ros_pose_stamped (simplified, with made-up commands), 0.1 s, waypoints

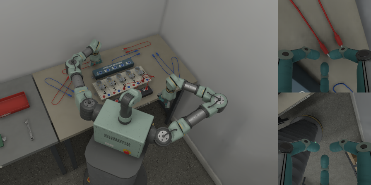R 383 -168 186, 0 0 -100, -13 -99 0, 24, tips 0 -20 132, 17 10 132, -17 10 132. L 615 476 33, 12 14 -98, 64 74 19, 23, tips 0 20 132, 17 -10 132, -17 -10 132. Base. Camera -560 -156 1540, 57 11 -81, 34 -93 11
right_pose: {position: {x: 0.3830, y: -0.1683, z: 0.1860}, orientation: {x: -0.998, y: 0.063, z: -0.002, w: 0.000}}
right_gripper: {position: 0.0236}
right_thumb: {thumb_x: 0.0000, thumb_y: -0.0200, thumb_z: 0.1324}
right_index: {index_x: 0.0172, index_y: 0.0100, index_z: 0.1325}
right_middle: {middle_x: -0.0167, middle_y: 0.0100, middle_z: 0.1322}
left_pose: {position: {x: 0.6150, y: 0.4765, z: 0.0328}, orientation: {x: 0.347, y: 0.933, z: 0.088, w: 0.032}}
left_gripper: {position: 0.0234}
left_thumb: {thumb_x: 0.0000, thumb_y: 0.0198, thumb_z: 0.1325}
left_index: {index_x: 0.0169, index_y: -0.0098, index_z: 0.1322}
left_middle: {middle_x: -0.0171, middle_y: -0.0099, middle_z: 0.1323}
base: {forward: 0.0000, left: 0.0000, turn_left: 0.000}

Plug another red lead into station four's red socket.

right_pose: {position: {x: 0.3831, y: -0.1682, z: 0.1861}, orientation: {x: -0.998, y: 0.065, z: -0.002, w: -0.006}}
right_gripper: {position: 0.0239}
right_thumb: {thumb_x: 0.0000, thumb_y: -0.0205, thumb_z: 0.1327}
right_index: {index_x: 0.0178, index_y: 0.0101, index_z: 0.1324}
right_middle: {middle_x: -0.0169, middle_y: 0.0103, middle_z: 0.1323}
left_pose: {position: {x: 0.6079, y: 0.4847, z: 0.0059}, orientation: {x: 0.360, y: 0.928, z: 0.089, w: 0.035}}
left_thumb: {thumb_x: 0.0000, thumb_y: 0.0199, thumb_z: 0.1326}
left_index: {index_x: 0.0173, index_y: -0.0098, index_z: 0.1322}
left_middle: {middle_x: -0.0172, middle_y: -0.0099, middle_z: 0.1322}
base: {forward: 0.0004, left: -0.0004, turn_left: 0.000}
